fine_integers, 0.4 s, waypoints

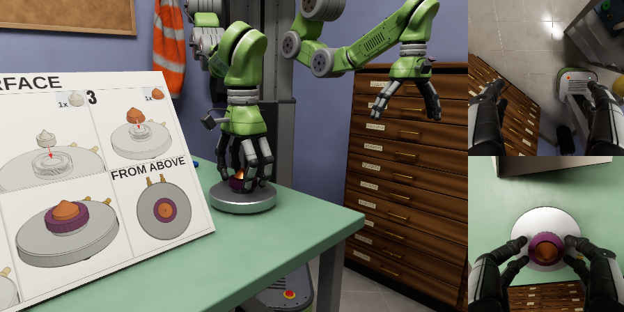R 637 -21 53, 0 0 -100, -75 -66 0, 58, tips 19 -37 147, 18 37 147, -18 37 146, -18 -38 147. L 359 392 144, 0 0 -100, 0 -100 0, 126, tips 18 74 147, 18 -74 147, -18 -74 147, -18 74 147. Base. Camera 1264 26 270, -96 -10 -26, -10 99 -1
63678,-2124,5301,28614,-12964,-5,5846,1873,-3706,14684,1842,3741,14689,-1842,3737,14629,-1842,-3764,14692,35851,39170,14429,-31402,8,-8,12610,1842,7400,14657,1842,-7408,14653,-1842,-7408,14653,-1842,7407,14654,0,0,0

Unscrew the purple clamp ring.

63672,-2027,5300,20538,-23756,-1,5816,1877,-3703,14688,1842,3731,14695,-1842,3763,14627,-1842,-3755,14699,35858,39175,14422,-31393,9,-22,12610,1842,7400,14657,1842,-7408,14653,-1842,-7408,14653,-1842,7407,14654,3,-3,3
